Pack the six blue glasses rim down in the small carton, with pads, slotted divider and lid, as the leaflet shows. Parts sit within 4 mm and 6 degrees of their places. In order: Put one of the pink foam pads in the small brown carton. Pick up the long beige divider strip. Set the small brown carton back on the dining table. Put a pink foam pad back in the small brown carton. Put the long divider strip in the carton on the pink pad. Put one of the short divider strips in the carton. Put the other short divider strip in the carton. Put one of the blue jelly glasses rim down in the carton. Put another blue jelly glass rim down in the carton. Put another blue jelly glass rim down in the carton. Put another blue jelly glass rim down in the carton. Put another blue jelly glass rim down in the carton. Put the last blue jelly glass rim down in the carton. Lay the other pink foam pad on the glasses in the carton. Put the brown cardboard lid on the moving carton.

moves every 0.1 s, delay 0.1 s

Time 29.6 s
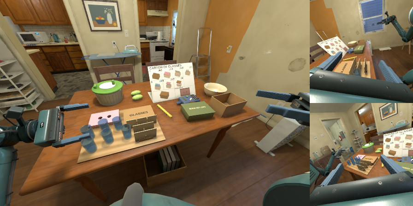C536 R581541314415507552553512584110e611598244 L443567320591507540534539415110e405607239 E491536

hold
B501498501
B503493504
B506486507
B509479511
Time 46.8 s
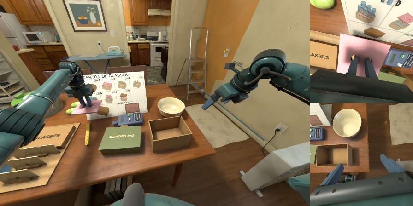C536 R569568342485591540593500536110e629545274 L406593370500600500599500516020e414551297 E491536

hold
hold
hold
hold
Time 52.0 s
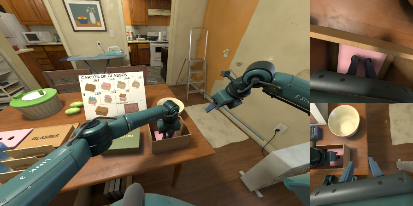C536 R569576345485591539593500536044e629546273 L520627341500600500598500521020e458564299 E491536

hold
hold
hold
L500496500
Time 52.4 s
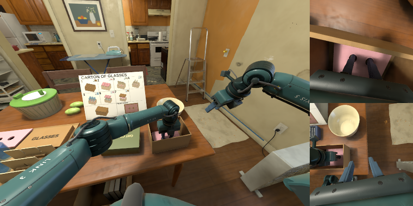C536 R569576345485591539593500536044e629546273 L520627341500600500598500521036e458564299 E491536

L500477500
L500456500
L500445500
L498446499500501500500
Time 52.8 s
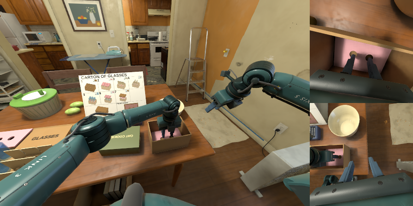C536 R569576345485591539593500536044e629546273 L520618341500600500598500521036e457560300 E491536

L487457498501506499500
L472470496502511499500
L458485495503513498500e451502501
L450495493503514498491
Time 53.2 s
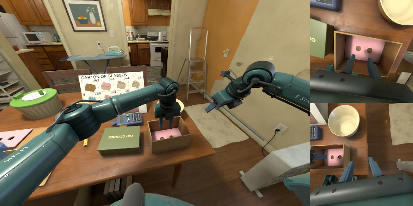C536 R569576345485591539593500536044e629546273 L514599340501600502599498512036e448551303 E491536

L445501492503514498500
L445501492503514498500
L446501492502515498500
L446502492502515498500
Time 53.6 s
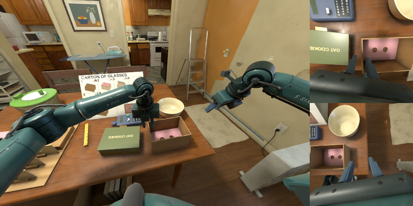C536 R569576345485591539593500536044e629546273 L492598337506600507600495492027e423554299 E491536

L445502492503514498500
L446501492503514497500
L446501491503514498500
L446502491503514498500
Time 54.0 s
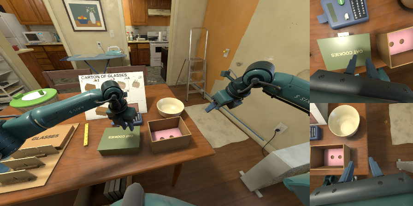C536 R569576345485591539593500536044e629546273 L469598334511599510595492470027e400556288 E491536

L446501492503514498500
L446501492502514498500
L447501492502514498500
L447502491503514498500
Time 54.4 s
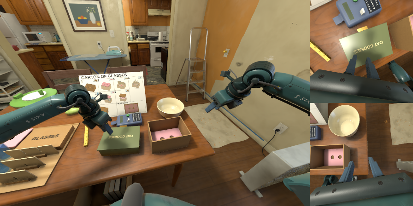C536 R569576345485591539593500536044e629546273 L445598330517598512587491451027e383555272 E491536

L446502491504514497500
L446501491503515497500
L446501492503515498500
L447501492503514498500
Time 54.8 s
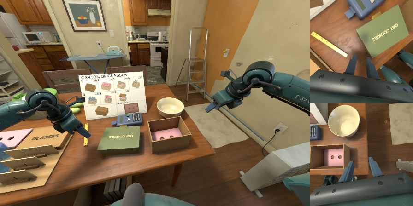C536 R569576345485591539593500536044e629546273 L422599327523597513574491434027e373554255 E491536

L447501491504514498500
L446501491504514498500
L446501491503515498500
L447501491503515497500
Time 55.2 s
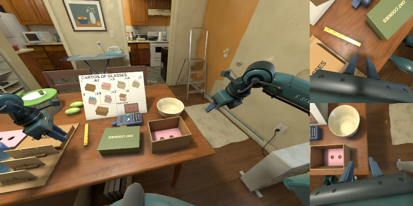C536 R569576345485591539593500536044e629546273 L399599323528595513559493419027e369551243 E491536

L447501491503514497500
L446501492504514498500
L446501491504515498500
L447501491504515498500
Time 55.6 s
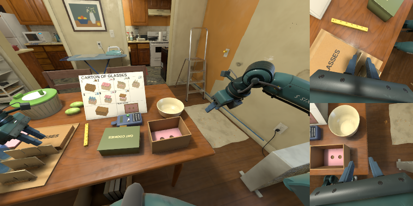C536 R569576345485591539593500536044e629546273 L376600319535593510540495409027e369551240 E491536

L447501492504514499500
L450501493503513499500
L466501495502509499500
L484501497501505500500
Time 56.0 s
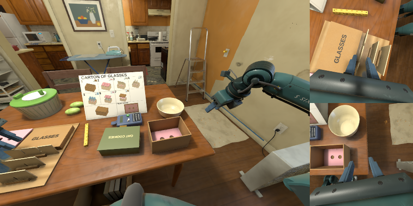C536 R569576345485591539593500536044e629546273 L353600316540592508521499402027e370551248 E491536

hold
L498500501
L499500501
hold
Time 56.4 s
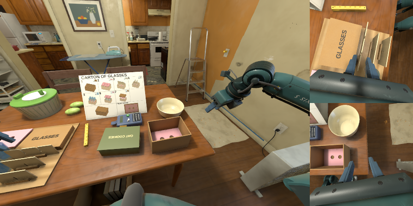C536 R569576345485591539593500536044e629546273 L349600315540591507516500401027e372551251 E491536

hold
L501511501
L502521501
L503523501
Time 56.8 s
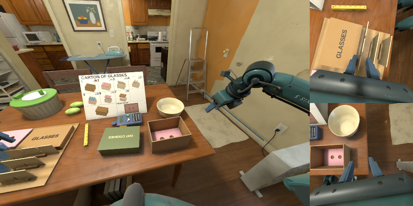C536 R569576345485591539593500536044e629546273 L349602315540592507517500401027e372552251 E491536

L503520501
L503518501
L503517501
L502511500
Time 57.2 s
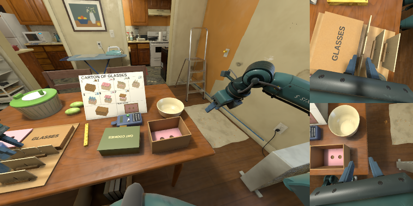C536 R569576345485591539593500536044e629546273 L350611315540591507516500401027e372555251 E491536

hold
hold
L500499500500500500473
hold
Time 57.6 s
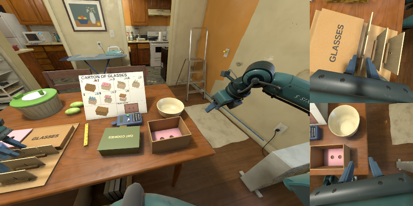C536 R569576345485591539593500536044e629546273 L350614315540592507516500401026e372556251 E491536

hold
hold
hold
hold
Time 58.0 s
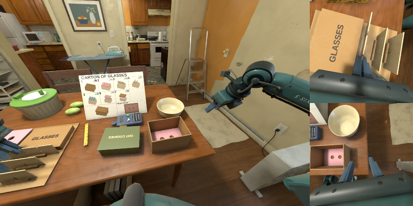C536 R569576345485591539593500536044e629546273 L350613315540592507516500401003e372556251 E491536

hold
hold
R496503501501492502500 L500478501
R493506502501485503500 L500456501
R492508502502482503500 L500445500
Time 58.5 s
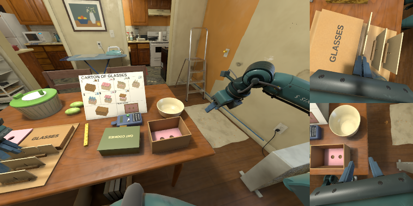C536 R568576345483590539592500540044e630546272 L351610315540591506516500401002e372555251 E491536

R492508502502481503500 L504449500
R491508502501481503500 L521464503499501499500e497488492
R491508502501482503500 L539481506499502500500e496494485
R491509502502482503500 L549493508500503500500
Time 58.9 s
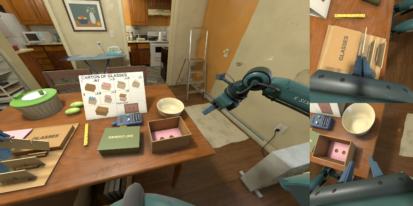C536 R565580346469589534577503563044e630546271 L354590316540591507516500401002e370548249 E491536

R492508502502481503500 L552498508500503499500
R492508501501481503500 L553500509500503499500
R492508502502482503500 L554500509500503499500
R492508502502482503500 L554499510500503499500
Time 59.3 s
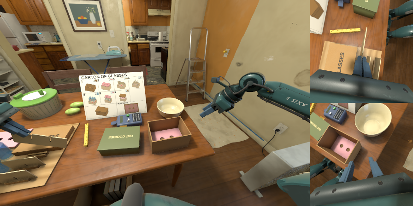C536 R561583346457586526557504582044e629548273 L376588319540592505512500401002e369549245 E491536

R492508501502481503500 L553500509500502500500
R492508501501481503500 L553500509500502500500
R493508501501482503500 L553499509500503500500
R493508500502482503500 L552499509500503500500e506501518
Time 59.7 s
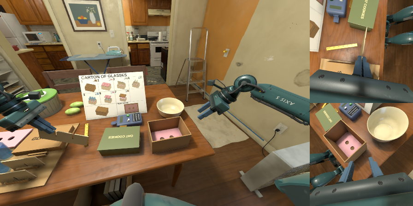C536 R558587347447584514532504595044e627552277 L399588323540592503508500400002e370550248 E491536

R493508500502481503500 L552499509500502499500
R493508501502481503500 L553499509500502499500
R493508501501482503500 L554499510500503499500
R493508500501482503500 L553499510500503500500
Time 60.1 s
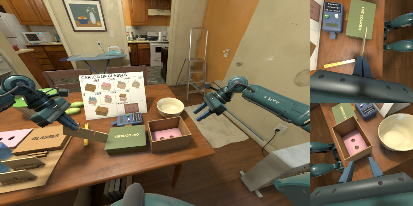C536 R555590347441581501505502600044e623556282 L421587327540592502505500400002e374551257 E491536

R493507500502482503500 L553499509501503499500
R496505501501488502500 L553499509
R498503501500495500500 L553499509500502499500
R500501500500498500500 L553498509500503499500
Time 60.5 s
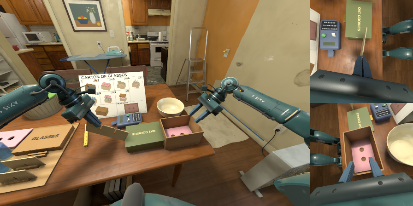C536 R552593348439579488480500598044e618559288 L447587331540591500500500400002e384554273 E491536

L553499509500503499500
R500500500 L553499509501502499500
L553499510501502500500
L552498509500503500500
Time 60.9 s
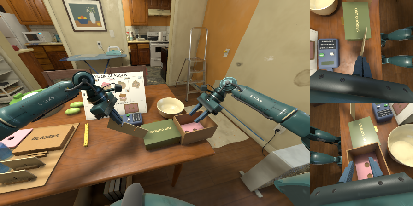C536 R552593348440579487479500598044e618559288 L467586334541591499497500400002e394554283 E491536

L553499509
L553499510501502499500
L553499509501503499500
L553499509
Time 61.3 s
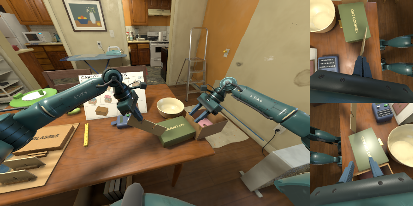C536 R552593348440579487479500598044e618559288 L489586338540591497493500400002e411553295 E491536

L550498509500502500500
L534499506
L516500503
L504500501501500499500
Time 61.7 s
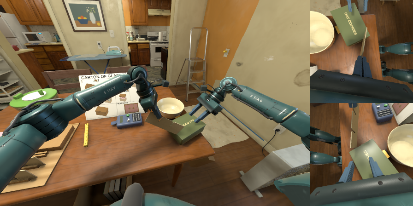C536 R552593348440579487479500598044e618559288 L509585341540592495489499401002e428551301 E491536

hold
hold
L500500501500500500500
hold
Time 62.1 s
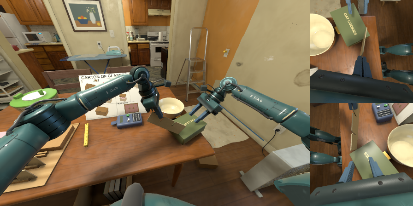C536 R552593348440579487479500598044e618559288 L510585342541591496489500401002e429551301 E491536

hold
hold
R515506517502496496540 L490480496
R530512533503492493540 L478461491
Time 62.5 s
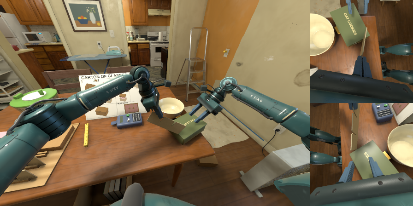C536 R553593348440579487479500598045e618559288 L510585342540591495489500401002e429551301 E491536

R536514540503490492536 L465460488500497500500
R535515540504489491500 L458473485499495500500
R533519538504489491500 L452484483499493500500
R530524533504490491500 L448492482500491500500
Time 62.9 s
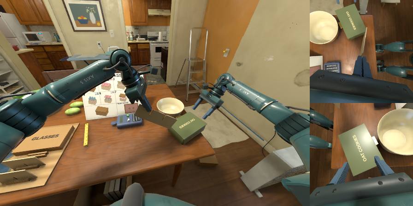C536 R568599365452586483464498593081e609559299 L495570336541591498495501400002e417545298 E491536

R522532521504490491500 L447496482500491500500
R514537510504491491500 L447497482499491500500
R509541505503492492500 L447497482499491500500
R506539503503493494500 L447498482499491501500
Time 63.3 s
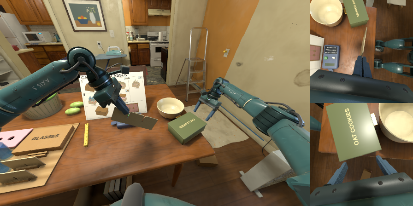C536 R576613373465592482452499588085e597559308 L472568329541591504508501400002e397546287 E491536

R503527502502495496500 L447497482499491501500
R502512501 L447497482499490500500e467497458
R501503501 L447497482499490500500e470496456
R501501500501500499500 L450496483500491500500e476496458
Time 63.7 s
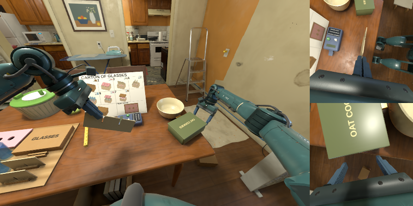C536 R577623374470594481447500585085e593562309 L449566321540591510523500403002e381546270 E491536

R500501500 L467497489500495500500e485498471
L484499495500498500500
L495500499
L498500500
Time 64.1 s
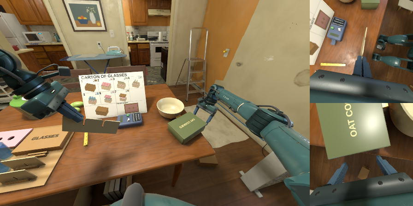C536 R577623374471594482447500585085e594562309 L437565318539591512529501404002e373545257 E491536

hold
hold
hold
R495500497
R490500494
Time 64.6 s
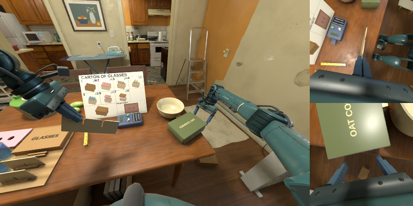C536 R577623374471594482447500585085e594562309 L437565317539591512529501404002e373545257 E491536

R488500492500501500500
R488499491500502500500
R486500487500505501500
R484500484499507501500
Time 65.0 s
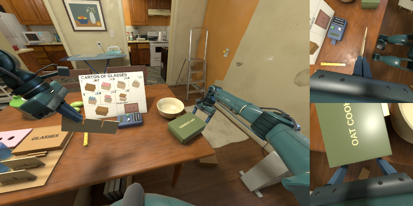C536 R573623371471594483448500585085e598564306 L437565317539591512529501404002e373545257 E491536

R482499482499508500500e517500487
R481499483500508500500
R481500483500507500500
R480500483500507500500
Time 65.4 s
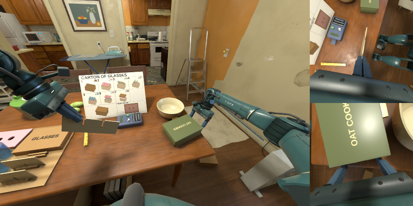C536 R565623364469594486458500591085e605565300 L437565318539591512529501404002e373545257 E491536

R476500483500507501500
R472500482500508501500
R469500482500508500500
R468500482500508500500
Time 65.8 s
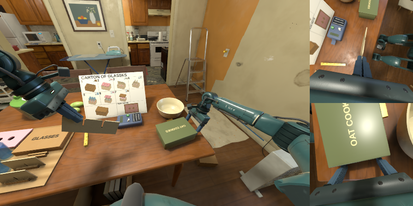C536 R555623356467594489468500595085e609566296 L437565317539591512529501404002e373545257 E491536

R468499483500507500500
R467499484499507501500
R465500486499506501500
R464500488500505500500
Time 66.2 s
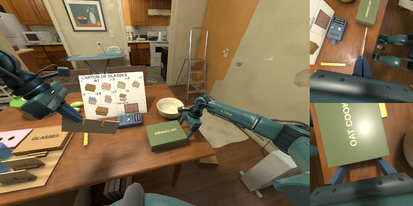C536 R541623349467594493479500598085e608568296 L437565318539591512529501404002e373545257 E491536

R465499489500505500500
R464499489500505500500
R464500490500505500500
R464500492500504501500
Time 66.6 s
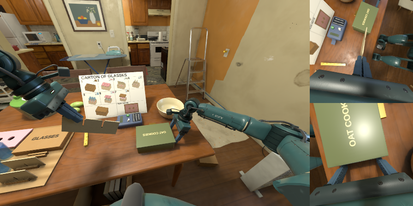C536 R526623344466594495487500599085e603571300 L437565318539591512529501404002e373545257 E491536

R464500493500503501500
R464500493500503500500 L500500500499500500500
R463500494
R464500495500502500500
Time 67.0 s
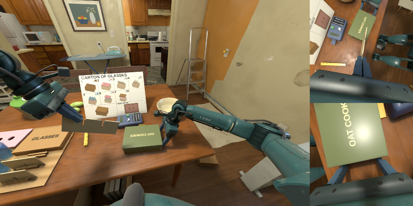C536 R511623341466594497492500600085e594574304 L437565318539591512529500404002e373545257 E491536

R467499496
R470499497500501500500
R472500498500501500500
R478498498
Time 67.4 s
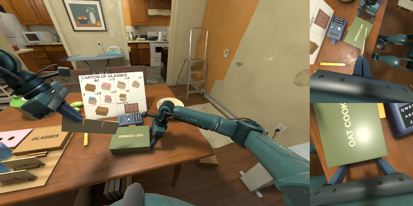C536 R496623339466594498494500600085e583575309 L437565318539591512529500404002e373545257 E491536

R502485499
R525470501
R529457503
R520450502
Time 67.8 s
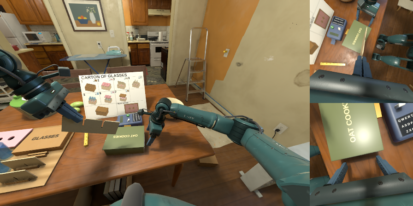C536 R496617339466594498495500600085e583573310 L437565318539591512529500404002e373545257 E491536

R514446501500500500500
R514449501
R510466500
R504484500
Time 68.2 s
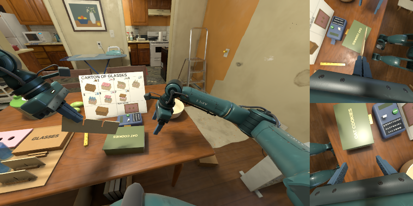C536 R504595340466594499495500600085e588563311 L437565318539591512529500404002e373545257 E491536

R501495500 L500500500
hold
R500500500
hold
